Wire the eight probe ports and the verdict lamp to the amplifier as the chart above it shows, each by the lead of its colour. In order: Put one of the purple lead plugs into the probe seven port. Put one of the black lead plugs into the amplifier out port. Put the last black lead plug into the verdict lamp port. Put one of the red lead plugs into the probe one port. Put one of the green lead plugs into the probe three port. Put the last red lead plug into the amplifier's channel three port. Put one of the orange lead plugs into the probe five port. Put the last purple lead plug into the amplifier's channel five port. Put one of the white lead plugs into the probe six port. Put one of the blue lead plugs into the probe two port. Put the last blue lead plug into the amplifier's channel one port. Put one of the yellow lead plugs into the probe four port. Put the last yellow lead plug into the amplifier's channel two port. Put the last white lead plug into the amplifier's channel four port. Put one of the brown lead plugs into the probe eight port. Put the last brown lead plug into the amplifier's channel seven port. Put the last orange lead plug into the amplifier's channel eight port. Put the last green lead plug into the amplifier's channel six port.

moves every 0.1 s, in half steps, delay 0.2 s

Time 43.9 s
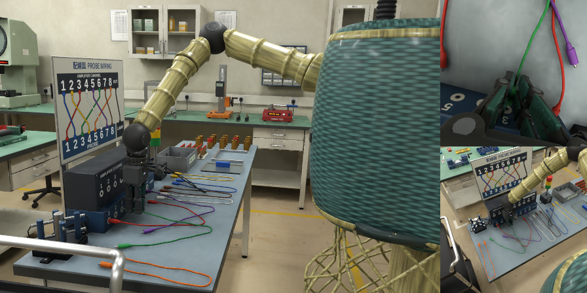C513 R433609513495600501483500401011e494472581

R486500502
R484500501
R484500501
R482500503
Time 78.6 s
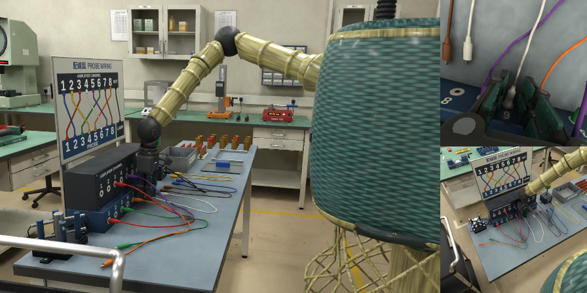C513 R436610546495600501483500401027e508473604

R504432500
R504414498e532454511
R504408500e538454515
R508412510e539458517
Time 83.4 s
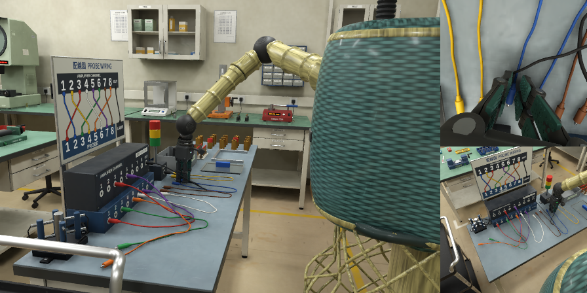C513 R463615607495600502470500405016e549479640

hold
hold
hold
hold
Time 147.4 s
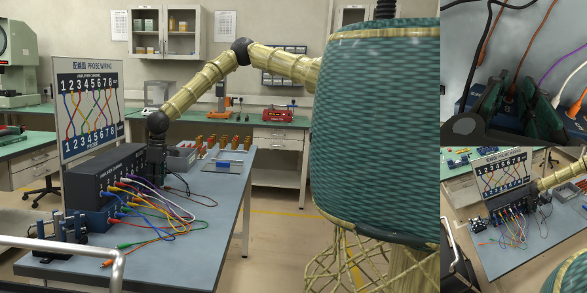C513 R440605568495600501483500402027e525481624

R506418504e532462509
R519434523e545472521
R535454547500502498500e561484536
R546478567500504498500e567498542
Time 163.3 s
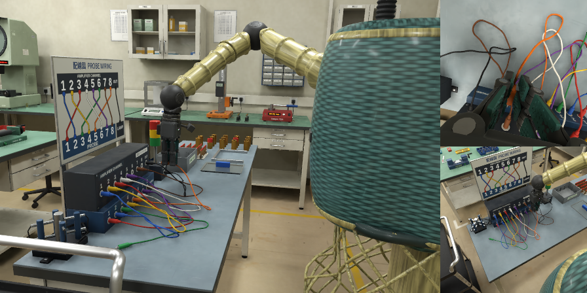C513 R453582560496600500483500401012e535466627

R462522515e476516489
R480518505e484514494
R488508502e492506496
R496504500
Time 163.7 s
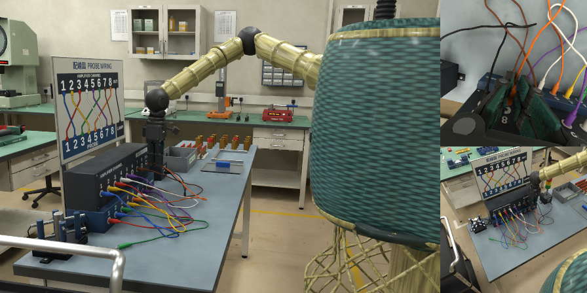C513 R440587568496600500483500402012e530471625

hold
hold
hold
hold
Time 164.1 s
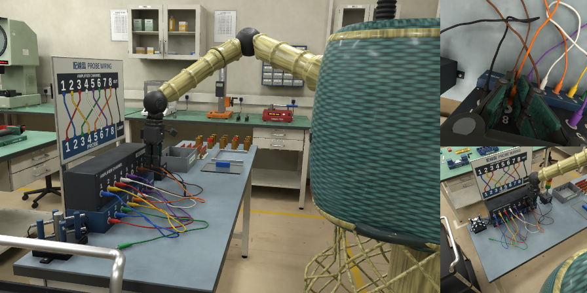C513 R438588568495600501483500402012e529472624

hold
R500500498
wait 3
R494500500500498500500
R490500502
R486500502
R484500501
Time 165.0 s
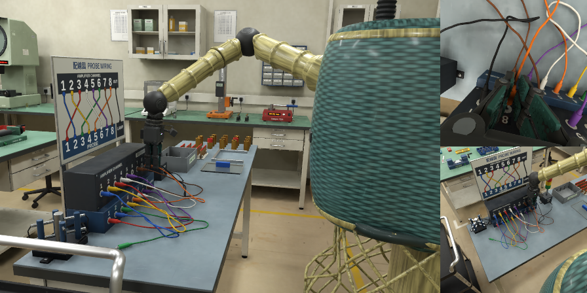C513 R438588568495600501483500401012e528472624

R482500501
R482500501
R482500501
hold
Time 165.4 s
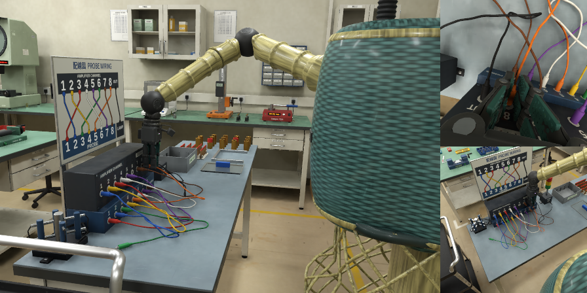C513 R436588569496600501483500401012e527473623

R494500500
R498500498
R502500498
hold
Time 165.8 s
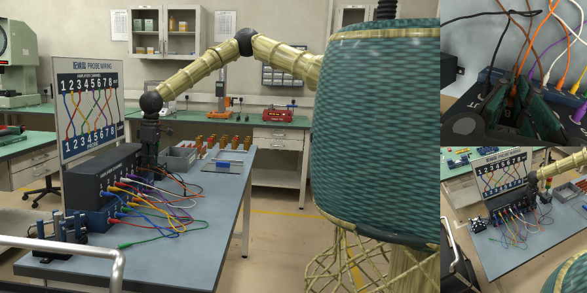C513 R435588569496600501483500401012e526473623

R504500496
hold
hold
R502500498
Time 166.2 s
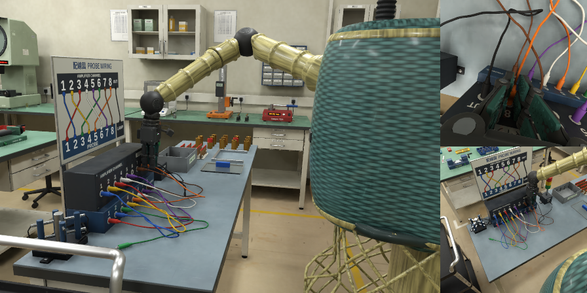C513 R435588569495600501483500401012e527472623

R500500498500500498515
hold
R500500498500500500500
hold
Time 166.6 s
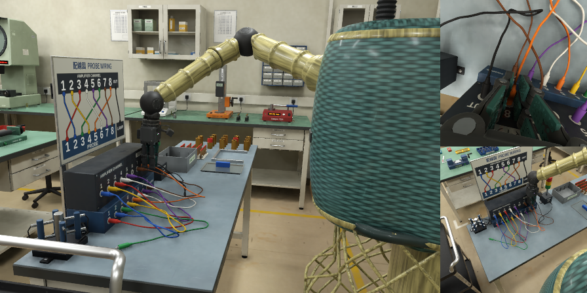C513 R435588569495600501483500401020e527472623

R502494498e504506506
R508476492
R515460482500498500500
R514462446500488500500
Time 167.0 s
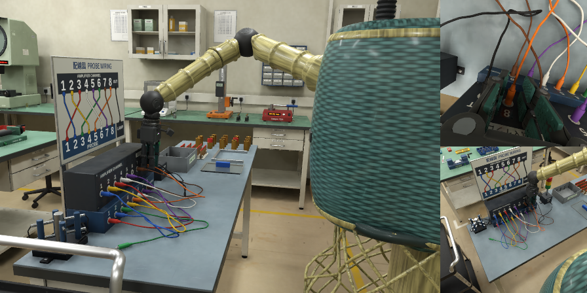C513 R435588569495600501483500401027e527473623

R511478410500478500500e473482469
R505490392500476500500e457492459
R504498390500476498500e451494452
R502500390500474500500e450494448
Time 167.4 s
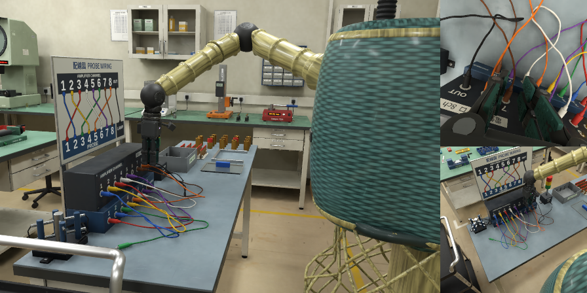C513 R438581555495600500494500400027e526468620

R503500390500474500500e450496446
R503500390498476500500e452498444
R501500390498476500500e452500442
R501500392498474500500e452502438
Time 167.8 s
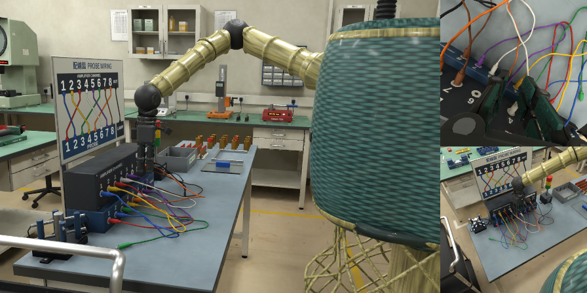C513 R438581530495600500514501401027e515466608

R503500392498474500500e454502437
R503500392500476500500e454504433
R501498390500476500500e454506429
R501500390498476500500e458508429
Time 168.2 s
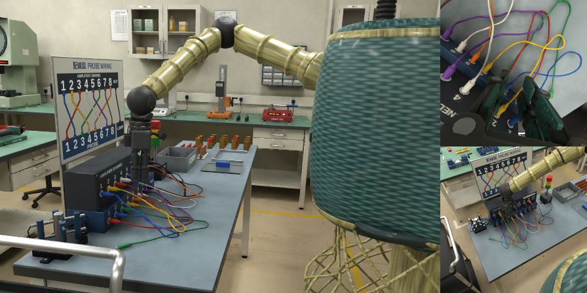C513 R439581506496600498533500405027e504466594

R503502390498474502500e460510429
R503510396500474502500e460518429
R501524404500476500500e460526429
R502560438498486500500e466540447
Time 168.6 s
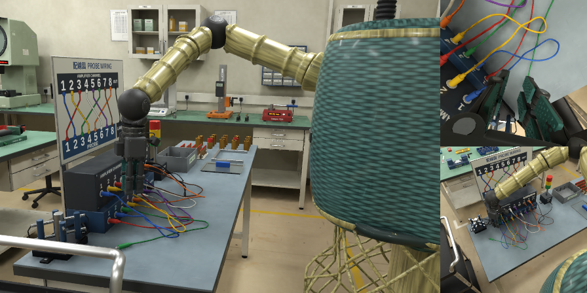C513 R439581482496600498551500414027e494468578

R501588474e473550469
R502582496e481546483
R502558502e488534494
R502528500
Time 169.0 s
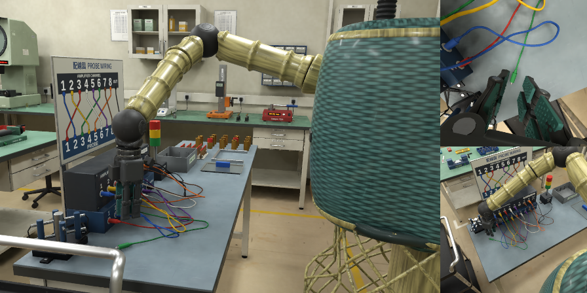C513 R439596470496600497558500418027e486476565

R500508500
hold
hold
hold
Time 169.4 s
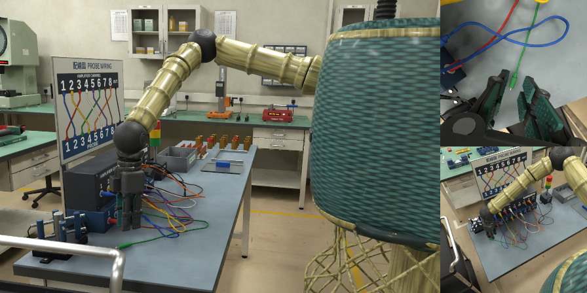C513 R439601470496600497558500418027e484481564

R502522498500500500494
R504544496
R504552494e488532488
R502548494500502500500e490530490
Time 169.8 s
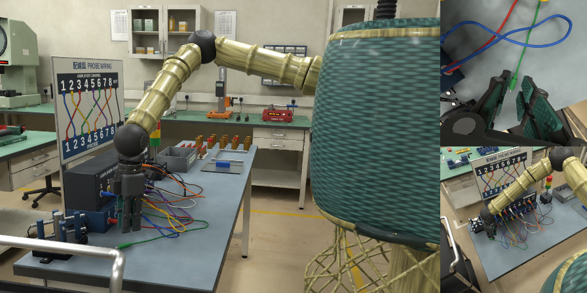C513 R440605470496600497558500418020e484482564

R502540498e492526492
R502528500e494518492
R500514500e498508498
hold
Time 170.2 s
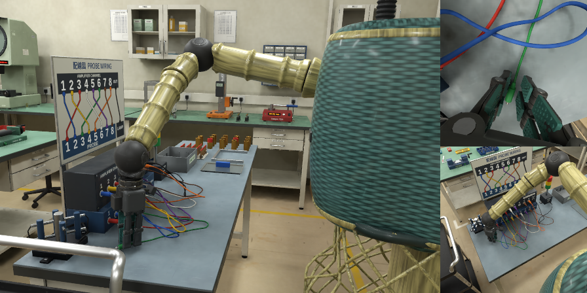C513 R440614470496600497557500418021e482488561

R500502500500500500479
hold
hold
hold
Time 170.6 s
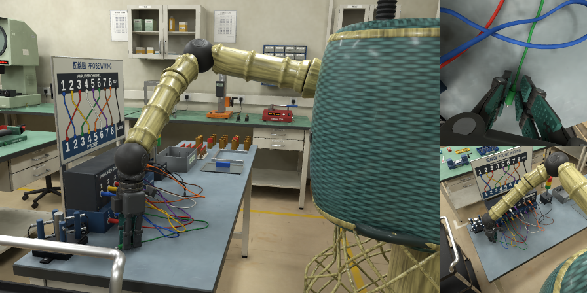C513 R440615470496600498557500418012e481489560

R500498498
R500480498
R502456500
R518434507500504500500e515454518
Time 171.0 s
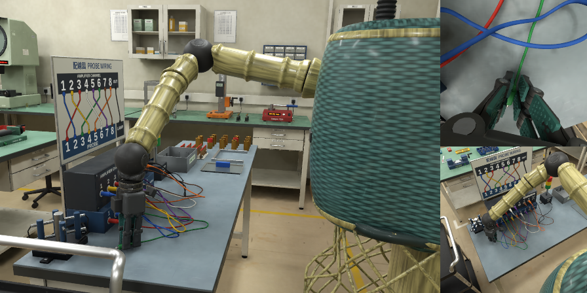C513 R440615469496600497557500418011e481489560

R540428511500510500500e523444531
R566442516500516500500e525442529
R585458521500522498500e527442529
R595466525500524498500e529446527
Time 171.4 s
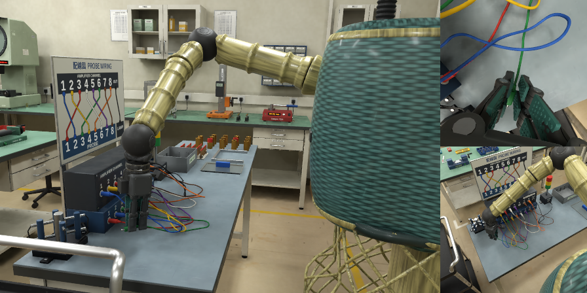C513 R446601471495600497552500415011e485479564

R595468529500524498500e531448529
R591470539500526498500e533452535
R582468553502528496500e539454545
R570468566502528496500e546456557
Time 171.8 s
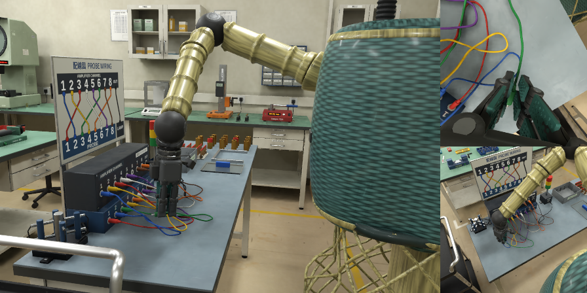C513 R466594477494600498536500407011e491467571

R556470580500530498500e554462568
R539474589500530498500e560470578
R525476597502528498500e563478584
R511478600502528498500e567484584
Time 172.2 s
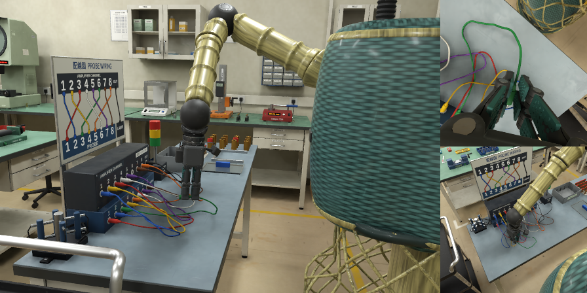C513 R481587492494600499515499401011e502457583

R499480602502528498500e570490580
R481486599502528498500e564498574
R465492595502528500500e556504564
R445498586502518500500e540512549
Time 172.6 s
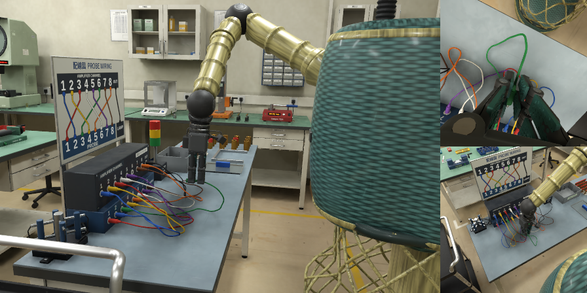C513 R482582514495600500494500400011e517453602

R432504576e523518535
R418510561e503522518
R408516549e488528508
R405518541e478528497
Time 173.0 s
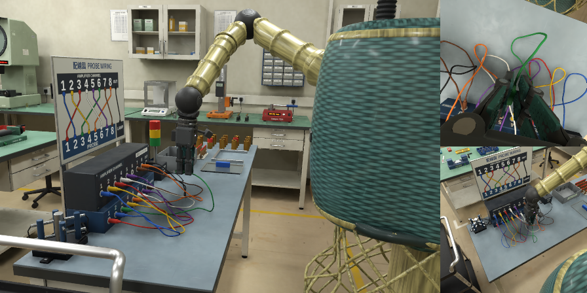C513 R470582533496600500483500401011e526456614

R405518539e472528491
R405518535e470530489
R409516531e470528487
R431512522e476524489
